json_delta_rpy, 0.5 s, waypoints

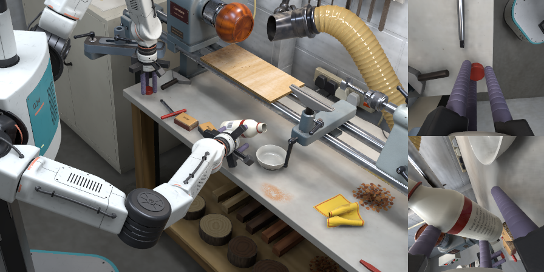R 650 293 72, 42 87 -27, 31 -42 -85, 81. L 309 541 42, 0 -1 -100, -62 -79 1, 32. Camera 589 -1124 1182, -3 78 -63, 100 7 3

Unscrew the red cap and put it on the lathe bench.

{"right": {"position": {"x": 7.4, "y": 11.1, "z": -6.7}, "rotation": {"roll": 9.3, "pitch": 13.5, "yaw": 1.1}, "grip": 0.65}, "left": {"position": {"x": -7.4, "y": 7.3, "z": -26.4}, "rotation": {"roll": 0.5, "pitch": -0.1, "yaw": 0.0}, "grip": 0.41}}
